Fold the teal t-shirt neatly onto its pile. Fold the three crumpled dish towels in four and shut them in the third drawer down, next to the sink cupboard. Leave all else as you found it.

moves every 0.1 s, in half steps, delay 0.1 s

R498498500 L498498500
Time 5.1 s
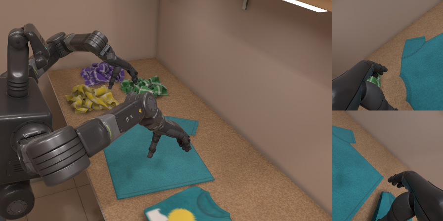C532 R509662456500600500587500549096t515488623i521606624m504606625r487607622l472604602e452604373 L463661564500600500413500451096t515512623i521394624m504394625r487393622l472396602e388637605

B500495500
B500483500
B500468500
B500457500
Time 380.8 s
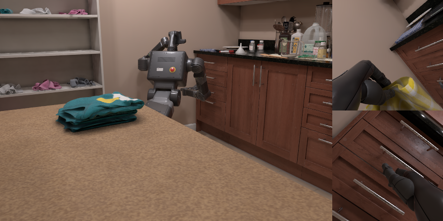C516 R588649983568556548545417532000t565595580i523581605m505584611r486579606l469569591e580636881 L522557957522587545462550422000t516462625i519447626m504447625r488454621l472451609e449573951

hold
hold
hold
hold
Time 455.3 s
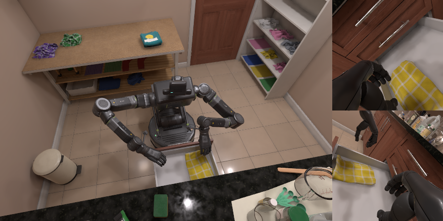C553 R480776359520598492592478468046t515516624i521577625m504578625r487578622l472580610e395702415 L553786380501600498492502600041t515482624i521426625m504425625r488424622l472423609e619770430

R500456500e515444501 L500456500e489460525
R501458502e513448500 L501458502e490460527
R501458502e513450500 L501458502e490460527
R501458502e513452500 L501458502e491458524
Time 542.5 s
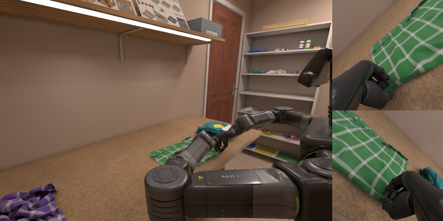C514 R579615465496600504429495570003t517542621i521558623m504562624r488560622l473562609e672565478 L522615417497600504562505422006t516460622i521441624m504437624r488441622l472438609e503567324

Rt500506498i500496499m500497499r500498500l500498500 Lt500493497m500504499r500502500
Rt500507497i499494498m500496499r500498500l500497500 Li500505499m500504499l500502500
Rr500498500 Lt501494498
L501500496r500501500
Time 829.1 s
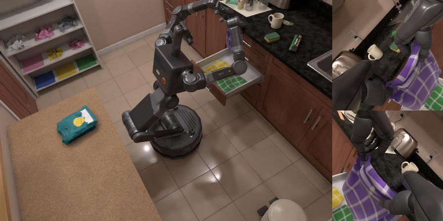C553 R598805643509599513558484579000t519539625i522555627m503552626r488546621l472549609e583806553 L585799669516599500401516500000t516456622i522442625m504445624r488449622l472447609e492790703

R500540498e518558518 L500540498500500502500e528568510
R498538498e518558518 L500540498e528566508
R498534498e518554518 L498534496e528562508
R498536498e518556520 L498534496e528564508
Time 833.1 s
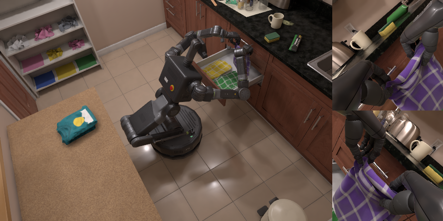C553 R619856642521593530555464575000t519539625i522556627m503552626r488546621l472549609e596869549 L604851668537593503407537493000t515456622i522442625m504445624r488449622l472447609e512854709

R514532508504502496500 L514532508500498494500
R512530506504502496500 L512530508500498496500
R510526506504502498500 L510526506500498496500
R506514504 L504514504
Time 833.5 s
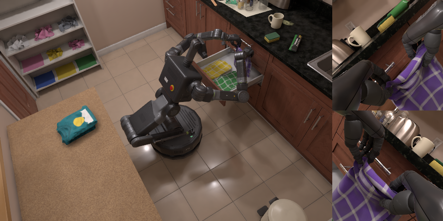C553 R622864644524592532555460573000t519539625i522556627m503552626r488546621l472549609e594875547 L608858670539592503409540492000t515456622i522442625m504445624r488449622l472447609e511860709

R500504500502500498500 L500502500
hold
R498498498500500500500
hold
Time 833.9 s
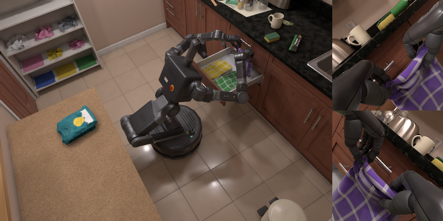C553 R622865645524591533555459573000t519539625i522556627m503552626r488546621l472549609e593877547 L608859670540591503409540492000t515456622i522442625m504445624r488449622l472447609e510861709

hold
hold
hold
hold
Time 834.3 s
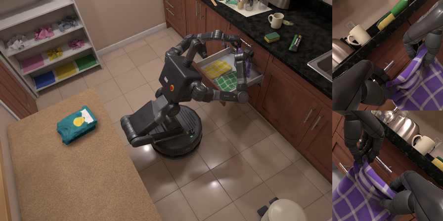C553 R622865645524591533555459573000t519539625i522556627m503552626r488546621l472549609e593876547 L608859670540591503409540492000t515456622i522442625m504445624r488449622l472447609e510862709

hold
hold
hold
hold
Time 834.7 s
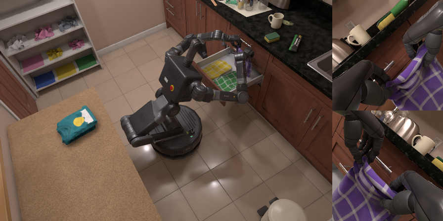C553 R622865645524591533555459573000t519539625i522556627m503552626r488546621l472549609e593876547 L608859670540591503409540492000t515456622i522442625m504445624r488449622l472447609e510862709

hold
hold
R504504506 L504506508
R510514514 L510516514
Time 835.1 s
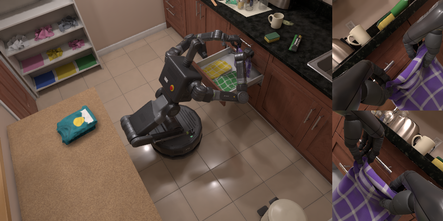C553 R623865645524591533555459573000t519539625i522556627m503552626r488546621l472549609e593876547 L608859670540591503409540492000t515456622i522442625m504445624r488449622l472447609e510862709

R512520514 L512522516
R508520510 L508522512e494506502
R502520506500500500500 L502522506
R498522502 L496524500500500502500
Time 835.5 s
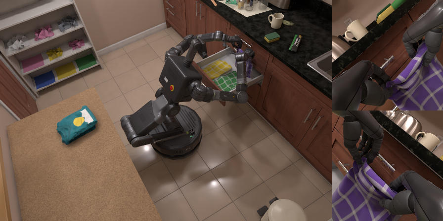C553 R625869647524591533555460573000t519539625i522556627m503552626r488546621l472549609e593878548 L611864673540592503409540492000t515456622i522442625m504445624r488449622l472447609e509863709

R494528500498500502500 L492530494500500504500
R492530496496500502500 L488530492500500504500
R488530492496500502500 L484532490500500504500
R486532490496498502500 L482532488500500504500
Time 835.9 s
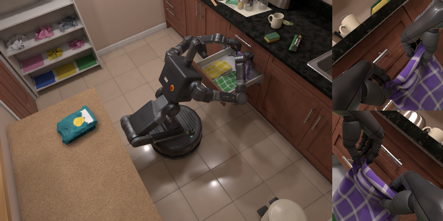C553 R624877647523592531556462574000t519539625i522556627m503552626r488546621l472549609e591881548 L609872672538593503408538492000t515456622i522442625m504445624r488449622l472447609e507866709

R484532490496498504500 L480532488500502506500
R480532490496498504500 L476534488500504508500
R478532488494496504500 L474534486500504508500
R476532486494496504500 L472534482500504508500
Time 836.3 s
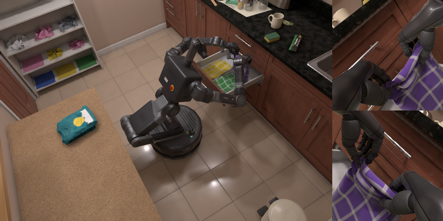C553 R620884645520594528555466576000t519539625i522556627m503552626r488546621l472549609e590885545 L604880670533594502406533493000t515456622i522442625m504445624r488449622l472447609e505870710

R472532486494496504500 L470532482500502508500
R470532484494498504500 L468534482500502508500
R470532484494498504500 L468534482500504506500
R470530484492496504500e496508482 L468532480500504506500e484510504
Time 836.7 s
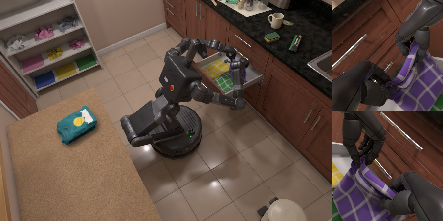C553 R614892642516596524555471578000t520539625i522556627m503552626r488546621l472549609e588889542 L598888666528596501404528495000t515456622i522442625m504445624r488449622l472447609e502873710

R470530484492496506500 L468530482500504508500
R470528484494496506500 L468532482500502508500
R472530484494496504500 L468532482498502508500
R474530484494498504500 L470530482500504508500
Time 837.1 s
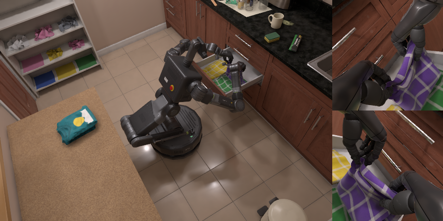C553 R608899639512597520553477581000t520539625i522556627m503552626r488546621l472549609e587891538 L591895662523597501403523497000t515456622i522442625m504445624r488449622l472447609e498875711

R474526486494498504500 L474528484500502508500
R476526488494498504500 L474528486500502506500
R478522488494498504500 L476526486500502506500
R478522488494498504500 L476522486500502506500
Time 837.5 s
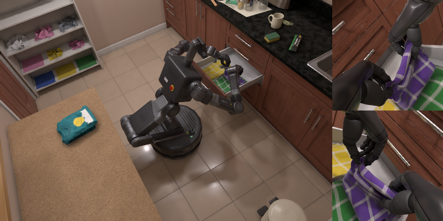C553 R603905636510598516553481583000t520539625i522556627m503552626r488546621l472549609e585893536 L586901659519598500402519499000t515456622i522442625m504445624r488449622l472447609e496878711

R478520488496498502500 L478520486500502506500
R480520490496498502500 L478522488500502506500
R482518490496498504500 L480520488500502506500
R482516490496498504500 L482518490500502506500
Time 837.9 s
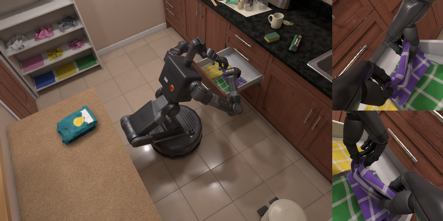C553 R598911633507599512552486584000t520539625i522556627m503552626r488546621l472549609e583896534 L580907656514599499401514501000t515456622i522442625m504445624r488449622l472447609e494880711

R482514490496498502500 L482516490
R484514492496498502500 L482514490500500504500
R490508494 L488508492e500498500
Rt498526489 L496502496
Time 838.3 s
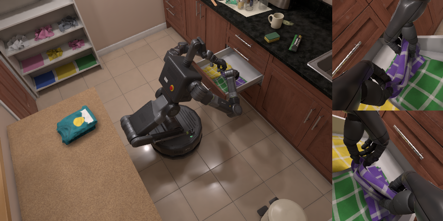C553 R594914631505599509551490585000t520539625i522556627m503552626r488546621l472549609e582897532 L576911654510599499401510501000t515456622i522442625m504445624r488449622l472447609e493882710

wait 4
L500496500
R500496500
hold
hold
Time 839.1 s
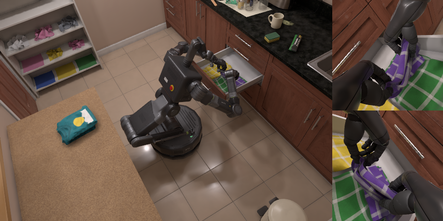C553 R594914631504599509551490586000t520539625i522556627m503552626r488546621l472549609e582897532 L577911654510599499401510501000t515456622i522442625m504445624r488449622l472447609e493881711

hold
R494502496498500500500 L494502496500502502500
R488508494 L488506494
R484510492496498502500 L486508492502502504500
R484510492496496502500 L484508492502502506500
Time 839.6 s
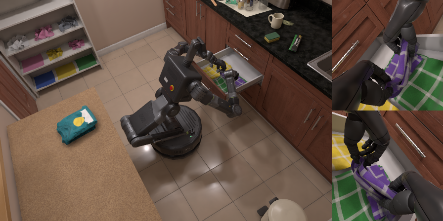C553 R593916631504600508551491586000t520539625i522556627m503552626r488546621l472549609e581897532 L575912653509600499400509502000t515456622i522442625m504445624r488449622l472447609e492881711

R484510490494496502500 L484510490500502506500
R482512490494498504500 L482514488500502506500
R480512490494498504500 L480514488500504506500
R478514488494496504500 L478514488500504506500
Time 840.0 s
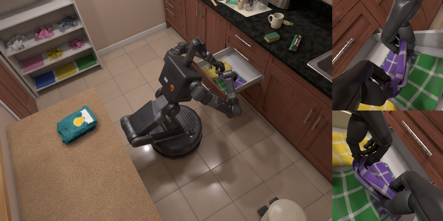C553 R589918629502600504549496587000t520539625i522556627m503552626r488546621l472549609e581898531 L571915651504600500400504504000t515456622i522442625m504445624r488449622l472447609e492882710

R476514488494496504500 L478514488500504506500
R476514488494496504500 L478514488502504506500
R478512488492494504500 L480512488502504508500
R480512488490494504500 L482512488502506510500
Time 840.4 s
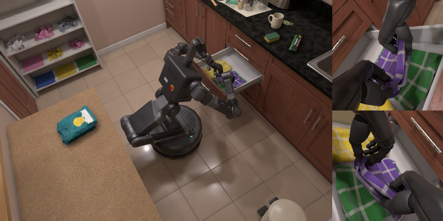C553 R584922626499600499546501589000t520539625i522556627m503552626r488546621l472549609e580899530 L567919649500600500400500507000t516456622i522442625m504445624r488449622l472447609e491884710

R484510490492494504500 L484510488500508510500
R484508492492494504500 L484510490500506510500
R484508492492494504500 L486508492502506510500
R486506494494496502500 L488506492502506508500
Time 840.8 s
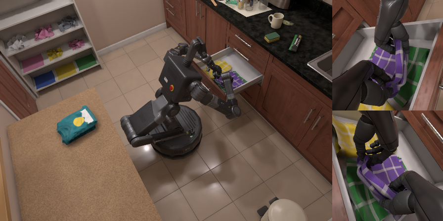C553 R581925624496600493542508590000t520539625i522556627m503552626r488546621l472549609e580899531 L563922647492600501401492512000t516456622i522442625m504445624r488449622l472447609e492884709

R492502496 L492502496
R496498498500498500500
hold
hold
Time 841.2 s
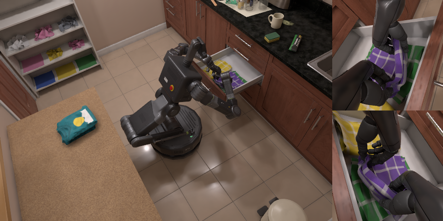C553 R579925623495599491540510591000t520539625i522556627m503552626r488546621l472549609e579899531 L562923646490599501402489514000t516456622i522442625m504445624r488449622l472447609e493884709

R502504500 L502504500
R502508500 L502512500
R500510498502500500500 L502516500500500498500
R500510498e500500492 L502514502i499512496
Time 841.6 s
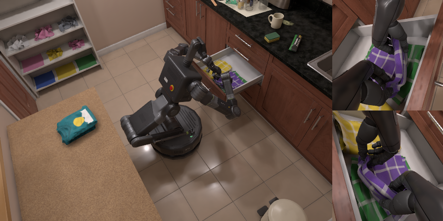C553 R579927623495599491540510591000t520539625i522556627m503552626r488546621l472549609e579900531 L562925646490599501402490514000t516456622i522442625m504445624r488449622l472447609e492885709

R500506500502500498500t497519492i498489495m501496497r500503500l500503501 L502508502500500498500t501491496i499509497m500502499r500498500l500498500
Rt496506497i499498498m501503499r500508500l500506500 Lt500502500i499503499m500498500r500494500l500494500
Rt495496499i499504499m500507499r500509500l500511500 Lt499509502i499499500m500495501r500492500
Rt496495499i500503499m500507500r500509500 Lt499510502l500494500
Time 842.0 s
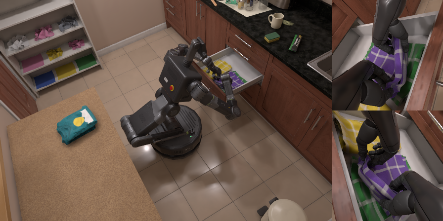C553 R580928623496600492540509591002t519539625i521557626m504555625r488551621l473553609e579900529 L563926646491600501401491514000t515458623i521442625m504444624r488445622l472443609e491886709

R500498500t496494500i500503499m500505500r500507501l500507500 Lt500509502i500498500
Rt499497500i500501500m500502500 Lt500504500
Lt501500500
Rr500501500 Lt500499500r500499500l500499500
Rr500501500
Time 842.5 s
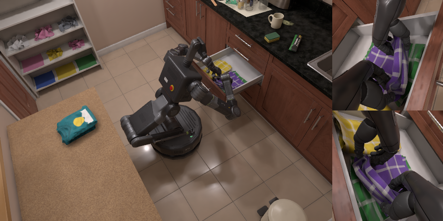C553 R580928623496600492540509591011t515534624i521560626m504560625r488560621l472562609e579900529 L563926646491600501401491514011t515467625i521440625m504441625r487440622l472438609e491886709

Rt500497500i500503500m500502500r500504500l500503500 L502498498t500502500i500497500m500497500r500497500l500497500
R500496502 Lr500497500
Rm500502500r500502500
hold
Rt500498500i500502500m500503500r500502500l500503500 Lt500502500i500498500m500498500r500498500l500498500
R500498500t500497500i500503500m500503500r500503500 L500496500t500503500i500497500m500497500r500497500l500497500
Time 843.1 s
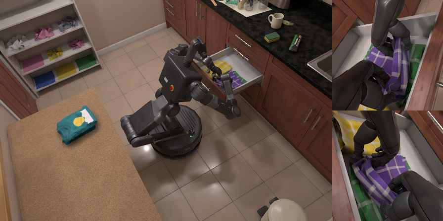C553 R580928624496600492540509591017t515531624i521563626m504563625r488563621l472565609e579900530 L563926646491600501401491514016t515469625i521437625m504438625r487437622l472435609e492886708

hold
L500498500
R498498500t501498500i500502500m500502500r500502500l500503500 Lt500502500i500498500m500498500r500498500l500498500
Rt501497500i500503500m500503500r500503500 L500498498t500503500i500497500m500497500r500497500l500497500
R500498500
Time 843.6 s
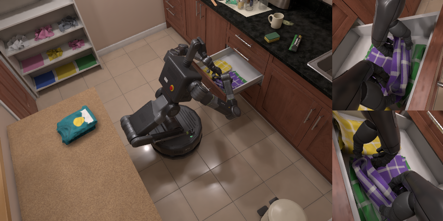C553 R580928624496600492540509591023t515528624i521566626m504566625r488567622l473568609e579900530 L563926646491600501401491514023t515472625i521434625m504434625r487433622l472432609e492886708

R500498500
L500498500
hold
R500496500 L500496498
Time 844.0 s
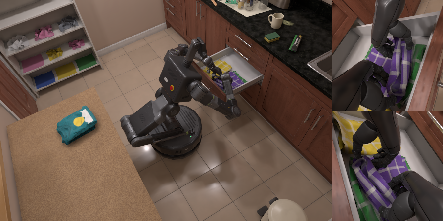C553 R580928624496600492540509591028t515525624i521569626m504568625r488569622l473570609e579900530 L564926646491600501401491514027t515474625i521432625m504432625r487431622l472429609e492886708

R500484500 L500484498e506488504
R500470500 L500470500
R502460500 L502460502
R502458502 L502456502
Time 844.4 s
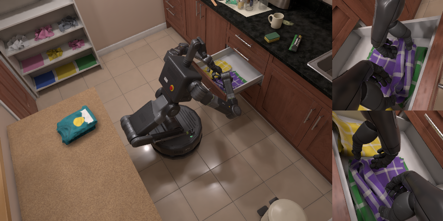C553 R580924624496600492540509591028t515525624i521569626m504568625r488569622l473570609e580899531 L564922646491600501401491514028t515474625i521432625m504432625r487431622l472429609e493884709

R504452502 L502452502
R504446500 L504446504
R506444498 L506444506
R506446496 L506446510
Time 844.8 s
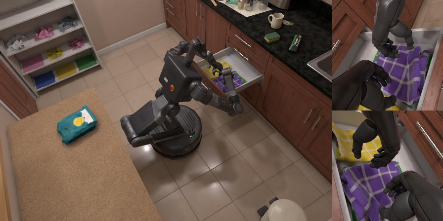C553 R581914624496600492540508591028t515525624i521569626m504568625r488569622l473570609e583895534 L565912647491600501401491514028t515474625i521432625m504432625r487431622l472429609e496880710

R508452494 L506452512
R508456494 L506456514
R508462494 L506462514
R508466494 L506468512
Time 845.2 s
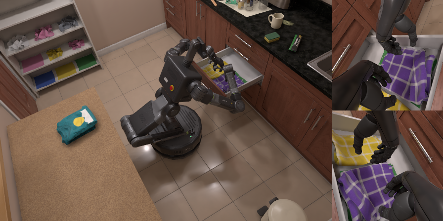C553 R583904623496600492540509591028t515525624i521569626m504568625r488569622l473570609e587890536 L566902650491600501401491514028t515474625i521432625m504432625r487431622l472429609e498875711

R504480496 L502482506
hold
L500496500
hold
hold
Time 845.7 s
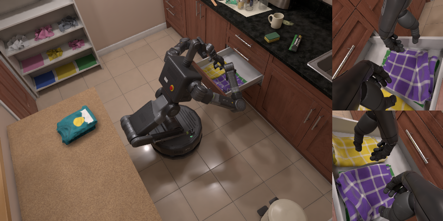C553 R584901623496600492540509591028t515525624i521569626m504568625r488569622l473570609e588888537 L567899652491600501401491514028t515474625i521432625m504432625r487431622l472429609e499872712

R496498496502492500500t500501500i500499500r500499500 L516502494
R492500492502486502500l500499500 L532506490500502500500e526500488
R492504490502482502500i500499500m500499500 L542510488500504500500
R490506492504478502500t500501500i500499500m500498500r500499500 L542510490500504500500
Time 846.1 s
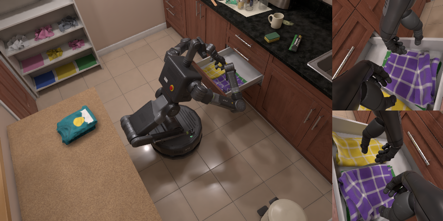C553 R584901622496600493535508593027t515526624i521568626m504568625r488568622l473570609e588888535 L571900651491600501401491514028t515474625i521432625m504432625r487431622l472429609e501872711

R490510492504478504500t500504499i500497499m500499500 L542512488500504500500
R490514490504476504500t500502500i500498500m500498500r500498500l500499500 L544516488500504500500
R492516490504474502500t500503500i500498500m500499500r500499500 L546520488500506500500
R492518492504474502500t500500501m500498500r500498500l500498500 L544522488500506500500
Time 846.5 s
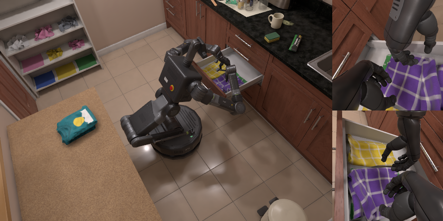C553 R582903621495600495519506598023t515528624i521565625m504567625r488567621l473569609e586890531 L581903649490599501402490518028t515474625i521432625m504432625r487431622l472429609e508874706

R490524492504470504500t500502500i500498500r500499500 L542526488502506500500
R490528492504470504500t500507498i500496499m500498499r500498500l500498500 L538530490502506500500
R492532492504468504500t500502500i500499500m500499500r500499500 L534534492500504502500
R494532494504468504500m500499500r500498500l500498500 L528536492500504500500
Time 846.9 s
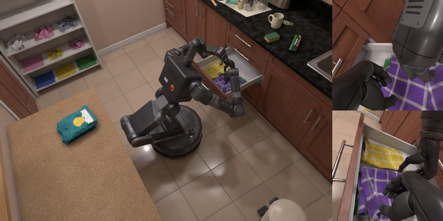C553 R580909619494600496497504600018t516531624i521563625m504565625r488565621l473567609e584892527 L590909646489599503403489522028t515474625i521432625m504432625r487431622l472429609e514876701

R496534496504468504500t499500500i500499500r500499500 L520536494500506500500
R496536498506470504500t500499500i500501500 L512536496500506500500
R498538500504482502500i500501500 L506536498500504500500
R498540500i500501500 L500538500e496512496
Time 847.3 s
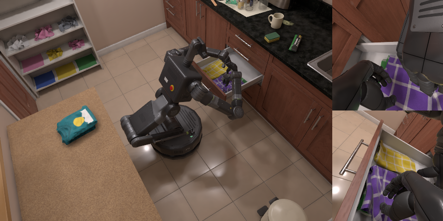C553 R579917618491600498473500596016t515532624i521562625m504564625r488564621l473566609e582894525 L595917645488599503404488526028t515474625i521432625m504432625r487431622l472429609e516879698

R498542500 L498540500
R498544500500500500500 L498538500
R498542500 L498538500
R498536500 L500534500
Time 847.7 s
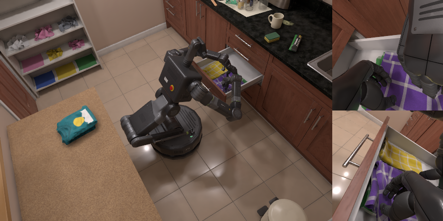C553 R579927618491600498471500596017t515531624i521563625m504564625r488564621l473566609e579898524 L595927645488599503404487527028t515474625i521432625m504432625r487431622l472429609e515882697

R498532500t500502500i500499500r500496500l500496500 L500530500
R498528500t500506499i500497500m500499500r500495500l500495500 L498526498
R500516500t500507498i500497499m500498500 L498514500
R500506498i500497499l500498500 L498504500
